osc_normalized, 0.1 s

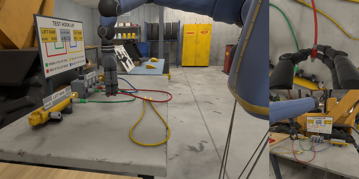R 678 -6 116, -1 0 -100, -51 86 0, 12, tips 0 -17 175, 15 17 177, -15 17 178. Base. Camera 332 758 354, 28 -92 -27, -96 -28 -2

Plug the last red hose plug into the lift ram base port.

[0.053, 0.143, -0.001, -0.001, 0.000, -0.107, 1.00, 0.000, -0.006, 0.006, 0.000, -0.008, -0.009, 0.000, -0.005, -0.007, 0.000, 0.000, 0.000]
